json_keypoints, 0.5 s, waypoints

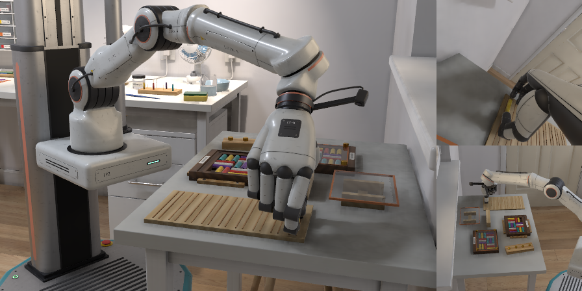R 864 -122 13, 0 1 -100, 48 -88 -1, 26, tips 24 33 155, 24 99 156, 9 62 105, -14 57 94, -30 55 85. Base. Camera 1339 -787 377, -68 68 -27, 71 71 1
{"arm": {"points": [863.8, -122.9, 132.6, 852.4, -101.6, 12.8, 874.7, -142.1, 12.4], "thumb": [23.6, 33.2, 154.9], "index": [23.5, 99.2, 156.0], "middle": [9.3, 62.3, 104.8], "ring": [-14.0, 56.9, 93.8], "little": [-29.9, 55.1, 84.6]}, "base": [0.0, 0.0, 0.000]}

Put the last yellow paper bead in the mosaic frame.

{"arm": {"points": [863.8, -122.7, 132.4, 855.0, -105.6, 12.5, 872.7, -137.7, 12.2], "thumb": [24.0, 38.2, 154.5], "index": [24.1, 93.6, 156.5], "middle": [9.3, 62.1, 104.4], "ring": [-14.1, 57.1, 93.5], "little": [-29.5, 55.1, 84.5]}}
